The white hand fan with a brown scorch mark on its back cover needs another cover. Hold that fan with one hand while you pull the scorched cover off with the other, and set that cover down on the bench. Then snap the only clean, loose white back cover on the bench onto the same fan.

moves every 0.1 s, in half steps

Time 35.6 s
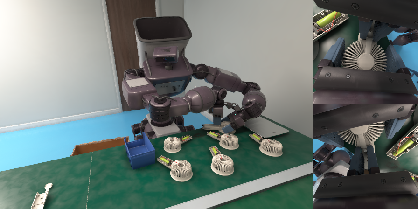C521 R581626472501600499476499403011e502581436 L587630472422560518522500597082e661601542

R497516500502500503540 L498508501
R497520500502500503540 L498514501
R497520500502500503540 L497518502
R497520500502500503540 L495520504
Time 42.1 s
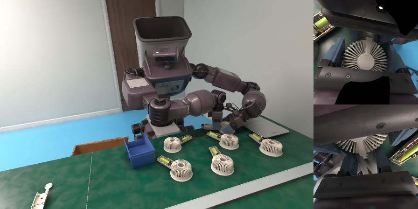C521 R580631473500600500475500403038e501584437 L587631472423560520524500597082e660601541

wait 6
R502500496500500500500 L491538505
R500498497500502500500 L488538504501498502500
R500496497
R500492497 L487540506
R500490497 L487540506501500502500
R500488497
hold
R500486497
hold
hold
R500484497
hold
hold
R500482497
hold
hold
hold
hold
R500480497
hold
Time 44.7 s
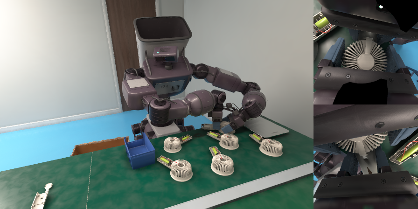C521 R580631473500600500475500403038e501584437 L587631472423561519524500597082e660601541

hold
hold
hold
R502478499
hold
hold
hold
hold
R500476497
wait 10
R503476498
hold
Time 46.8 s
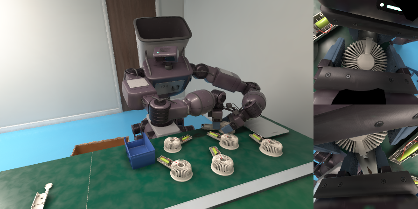C521 R580631473500600500475500403038e501584437 L587631472423560519524500597082e660601541

hold
hold
hold
hold
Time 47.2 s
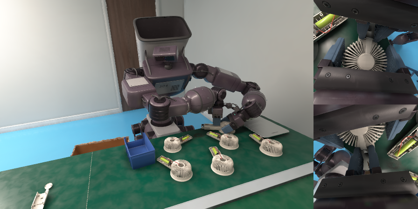C521 R580627473501600499474500403014e501581436 L587631472423561519524500597082e660601541

R499510498
R502504496500500500500 L502504496500500500500
hold
hold
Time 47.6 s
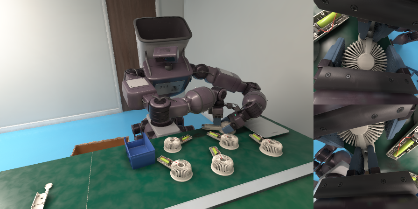C521 R581626472502600500474500403012e501582436 L587631472423561519524500597082e660601541

hold
hold
R498516501502500503540 L497508502
R500516500501500502540 L495512504
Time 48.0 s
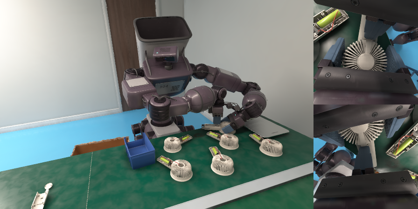C521 R580625472501600500474500403000e501581436 L587631472423561519524500597082e660601541

R500516500501500502540 L494516505
R500516500500500500540 L492520506
R499518498501500502540 L491524507
R496518498502500503529 L489528509
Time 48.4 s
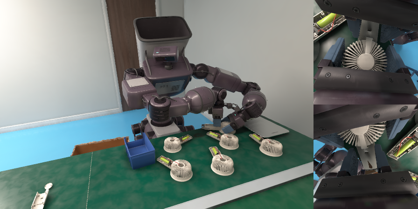C521 R580627473501600500474500403040e501581436 L587631472423561519524500597082e660601541

R494512502 L487532510
R496510501500500503500 L487536510
hold
R500504497501500502500 L486538511
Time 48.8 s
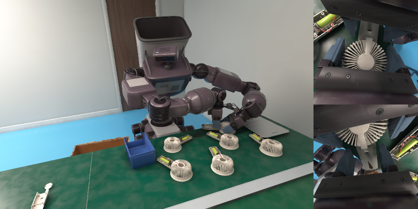C521 R579628473499600500474500403052e501582437 L587631472423561519524500597082e660601541

hold
hold
hold
R503506498500500500497
R503510495499500498500
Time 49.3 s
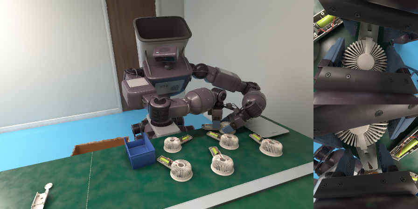C521 R579629473499600501474500403052e501583437 L587631472423561519523500597082e660601541

R503510495
R503506495
hold
R503502498500500500460
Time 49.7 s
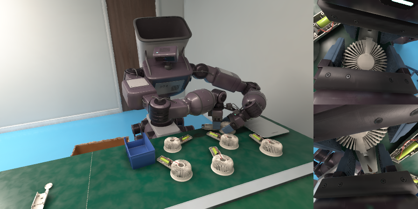C521 R580630473500600500474500403049e501583437 L587631472423561519523500597082e660601541

R502502499500500500460
R502502499500500500461
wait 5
R502502499500500500510
R502502499500500500508
hold
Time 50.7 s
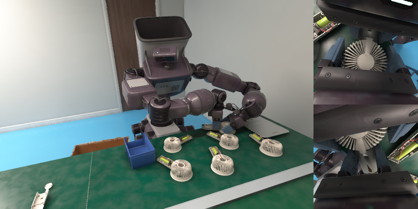C521 R580630472500600500475500403037e501583437 L587631472423561519523500597082e660601541

hold
hold
hold
R499504498
R494506499
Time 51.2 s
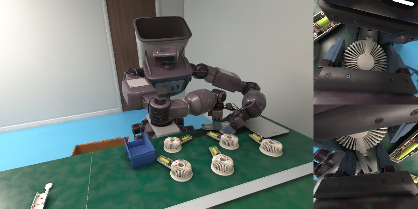C521 R580630473500600500475500403045e501583437 L587631472423561519523500597082e660601541

R493508501502500499500
hold
hold
R500502497
R500502497500500500460
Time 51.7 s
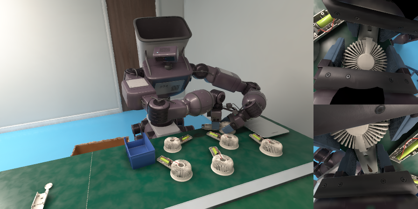C521 R579631473500600500475500403045e500584436 L587631472423561519523500597082e660601541

R500502497500500500460
R500502497500500500460
hold
R502502499500500500490
R502502499500500500490
R502502499500500500490
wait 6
R502500499
R502498499
R502496499
R502494499
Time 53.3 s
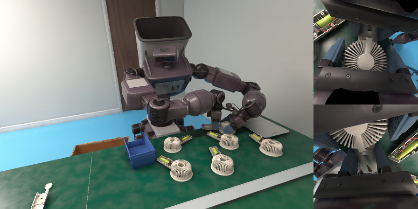C521 R578631473500600500475500403038e500584436 L587631472423561519524500597082e660601541

hold
hold
R502492499
hold
hold
R502490499
hold
hold
R502488499
hold
hold
L486538508
hold
R502488499 L486540508
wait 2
R502486499
hold
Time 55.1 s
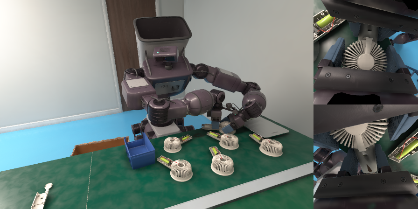C521 R578630473500600499475500403038e500583436 L587631472423561519524500597082e660601541

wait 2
R502494499
R502502499500500500510
R502502499500500500508
hold
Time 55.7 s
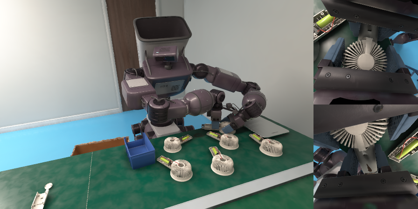C521 R579630473501600499475500403040e500583436 L587631472423561519524500597082e660601541

hold
hold
R500510497494502502500
R500508497488502504500
